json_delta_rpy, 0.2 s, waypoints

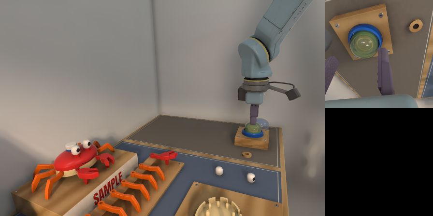R 385 -221 80, -1 0 -100, 0 100 0, 64. Camera 347 394 303, 45 -84 -29, -89 -46 -6

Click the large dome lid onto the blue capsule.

{"arm": {"position": {"x": -5.9, "y": -18.2, "z": 35.0}, "grip": 1.00}}
